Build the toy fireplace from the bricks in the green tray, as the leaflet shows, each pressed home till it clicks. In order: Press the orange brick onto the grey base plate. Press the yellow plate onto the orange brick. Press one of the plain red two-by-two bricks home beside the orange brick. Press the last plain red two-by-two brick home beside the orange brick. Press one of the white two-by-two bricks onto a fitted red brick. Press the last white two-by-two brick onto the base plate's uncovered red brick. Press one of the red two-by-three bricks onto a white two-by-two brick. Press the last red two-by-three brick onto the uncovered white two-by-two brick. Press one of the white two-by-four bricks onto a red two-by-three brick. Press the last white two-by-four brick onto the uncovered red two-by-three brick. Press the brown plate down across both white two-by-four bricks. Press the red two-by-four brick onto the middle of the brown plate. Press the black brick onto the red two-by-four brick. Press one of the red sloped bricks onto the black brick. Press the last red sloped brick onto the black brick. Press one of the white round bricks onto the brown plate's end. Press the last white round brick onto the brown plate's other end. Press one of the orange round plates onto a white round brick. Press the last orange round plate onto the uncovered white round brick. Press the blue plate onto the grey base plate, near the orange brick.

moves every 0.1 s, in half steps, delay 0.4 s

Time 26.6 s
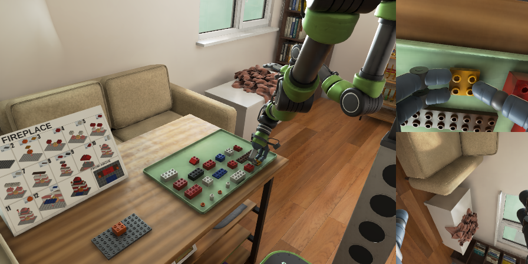C530 R594621594456550574467414538126t500425646i512574647m488574647e644597481 L571686510500600500434500425021t500519628i512481630m488481630e573583451

L502470498
L501464496
L501470496
hold
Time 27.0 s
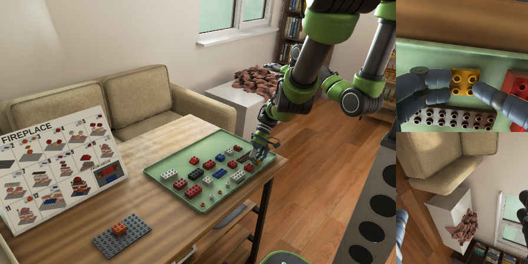C530 R594621594456550574467414538126t500425646i512574647m488574647e644597481 L570684510500600500434500425021t500519628i512481630m488481630e573583450

L500494498
hold
hold
L475486479
